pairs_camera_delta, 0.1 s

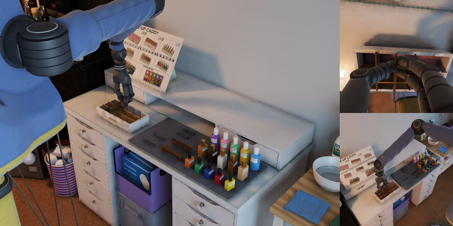R -240 -63 2147, 4 88 47, 72 30 -62, 0, tips 0 -11 176, 15 9 177, -15 9 178. Base. Camera 1136, -1 -86 -51

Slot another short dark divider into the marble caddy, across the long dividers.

position x=+0 y=+2 z=+0 thumb thumb_x=+0 thumb_y=+22 thumb_z=-12 index index_x=+0 index_y=-16 index_z=-8 middle middle_x=+0 middle_y=-18 middle_z=-8
